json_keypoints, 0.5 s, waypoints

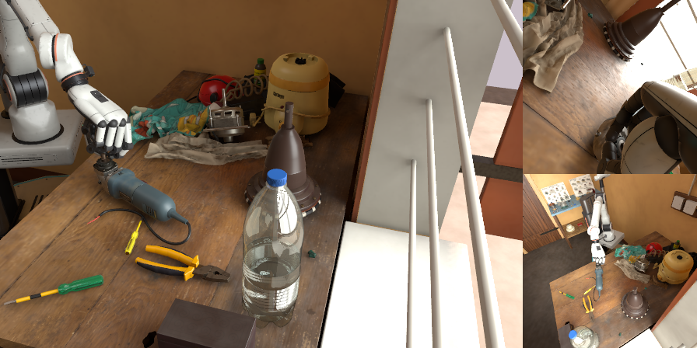R 373 -488 825, -13 -26 -96, 90 -44 -1, 0, tips 24 54 155, 27 76 156, 9 64 89, -14 61 80, -31 59 72. Base. Camera 590 -1586 1511, 14 81 -56, 99 -15 3
{"arm": {"points": [388.9, -457.3, 939.8, 363.9, -483.8, 825.1, 381.9, -492.6, 824.9], "thumb": [24.4, 54.4, 155.3], "index": [26.6, 76.1, 156.5], "middle": [9.4, 64.0, 88.9], "ring": [-14.2, 60.7, 79.7], "little": [-31.3, 59.2, 72.4]}, "base": [0.0, 0.0, 0.000]}

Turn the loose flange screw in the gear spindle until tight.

{"arm": {"points": [381.8, -455.3, 939.4, 363.1, -485.8, 824.4, 382.6, -490.4, 824.2], "thumb": [24.7, 51.9, 155.1], "index": [26.7, 77.6, 156.4], "middle": [9.4, 63.4, 89.3], "ring": [-14.2, 60.2, 80.0], "little": [-30.6, 58.8, 72.8]}, "base": [0.1, -0.1, 0.000]}
